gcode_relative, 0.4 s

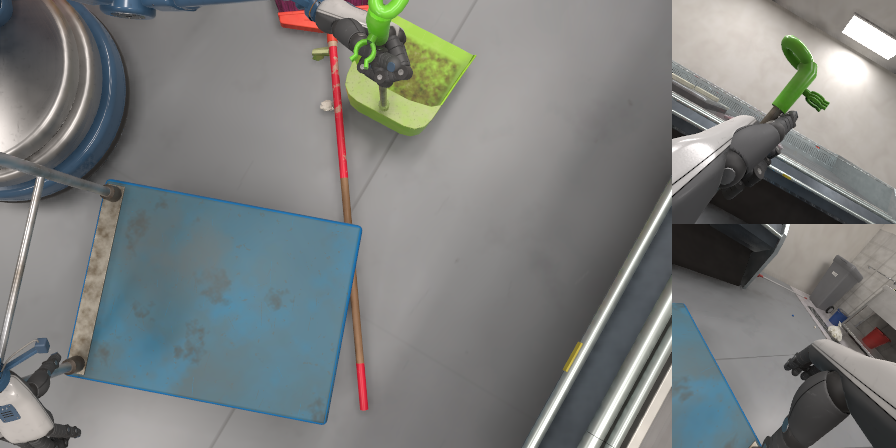R 824 124 410, 0 0 -100, 100 0 0, 136, tips 21 -15 175, 30 148 177, 6 149 178, -18 150 173, -40 147 146. L 469 880 733, 97 -14 -18, -20 -88 -43, 0, tips 95 -131 117, 33 -83 100, 7 -63 76, -17 -59 66, -40 -64 94. Camera 697 758 1619, -7 2 -100, 25 97 0

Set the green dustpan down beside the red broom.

T1 G91 G1 X0.0 Y0.5 Z-0.3
T2 G91 G1 X80.5 Y43.6 Z1.9 A-1.0 B-1.1 C7.3 S0.0
